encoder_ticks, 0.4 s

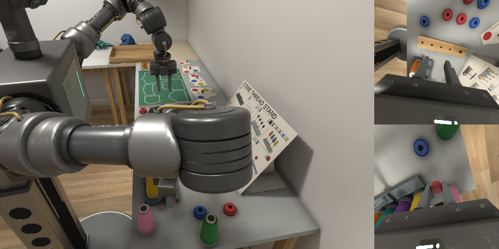R joints 107 35 -120 141 -66 -6 -149, 361 -244 104, 1 0 -100, -35 -94 0, 27. L joints 127 35 -117 125 -69 22 82, 439 240 242, 0 0 -100, 100 -9 0, 38. Torso joints 698. Base. Camera 291 -661 675, 22 79 -57, 96 -27 1
3268,2445,681,3648,1292,1976,352,27,3489,2443,720,3470,1259,2295,2980,38,698,0,0,2048

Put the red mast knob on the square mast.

3443,2437,756,3635,1282,2209,417,0,3490,2443,720,3470,1259,2296,2979,38,697,0,0,2048
